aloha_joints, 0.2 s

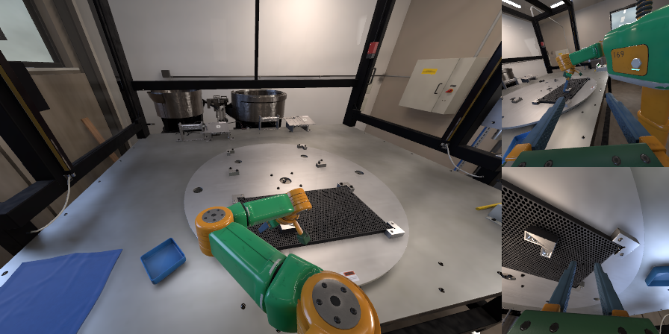R joints 81 3 97 122 129 95 77, 288 -434 1000, 44 -18 -88, 37 93 -1, 35. L joints 69 44 -75 63 -18 98 -101, 333 76 1148, -44 -90 -7, -90 44 -6, 80. Torso joints 889. Camera 106 -74 1483, 49 -70 -51, -82 -57 0
[1.207, 0.774, -1.304, 1.096, -0.319, 1.713, -1.757, 1.00, 1.406, 0.048, 1.698, 2.127, 2.257, 1.663, 1.345, 0.44, 0.889]

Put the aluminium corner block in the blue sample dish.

[1.208, 0.773, -1.304, 1.095, -0.320, 1.713, -1.756, 1.00, 1.435, 0.165, 1.723, 2.031, 2.303, 1.518, 1.529, 0.50, 0.889]
